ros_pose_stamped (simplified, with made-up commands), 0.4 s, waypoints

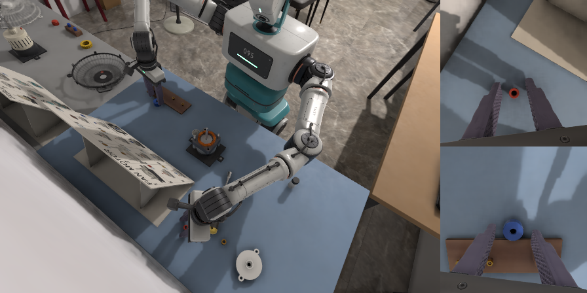R 432 -232 991, 0 0 -100, 0 -100 0, 56. L 694 253 968, 25 -22 -94, -66 -75 0, 38. Base. Camera 757 398 1715, -41 -32 -85, -70 71 8
right_pose: {position: {x: 0.4322, y: -0.2324, z: 0.9910}, orientation: {x: -1.000, y: 0.000, z: 0.000, w: 0.000}}
right_gripper: {position: 0.0562}
left_pose: {position: {x: 0.6935, y: 0.2533, z: 0.9680}, orientation: {x: 0.921, y: -0.350, z: 0.159, w: 0.061}}
left_gripper: {position: 0.0383}
base: {forward: 0.0000, left: 0.0000, turn_left: 0.000}

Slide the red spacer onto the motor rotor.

right_pose: {position: {x: 0.4324, y: -0.2324, z: 0.9912}, orientation: {x: -1.000, y: 0.000, z: 0.000, w: 0.000}}
left_pose: {position: {x: 0.6935, y: 0.2531, z: 0.9679}, orientation: {x: 0.921, y: -0.350, z: 0.159, w: 0.061}}
left_gripper: {position: 0.0003}
base: {forward: -0.0001, left: 0.0000, turn_left: 0.000}
